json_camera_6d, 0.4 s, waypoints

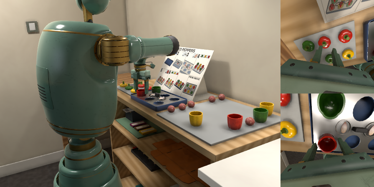R 7 -16 1484, 5 96 27, 72 15 -68, 69. L 8 -117 1707, 5 96 27, -7 28 -96, 31. Base. Camera 1244, -6 -96 -27
{"right": {"position": [0.007, -0.016, 1.484], "rotation": [0.691, -0.231, 0.685, 0.721, 0.151, -0.676], "gripper": 0.069}, "left": {"position": [0.008, -0.117, 1.707], "rotation": [0.997, -0.028, -0.079, -0.068, 0.276, -0.959], "gripper": 0.031}, "base": [0.000, 0.000, 0.000]}

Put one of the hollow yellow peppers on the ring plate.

{"right": {"position": [0.030, -0.039, 1.428], "rotation": [0.679, -0.235, 0.696, 0.733, 0.148, -0.664], "gripper": 0.069}, "left": {"position": [0.008, -0.117, 1.707], "rotation": [0.997, -0.028, -0.079, -0.068, 0.277, -0.959], "gripper": 0.031}, "base": [0.000, 0.000, 0.000]}
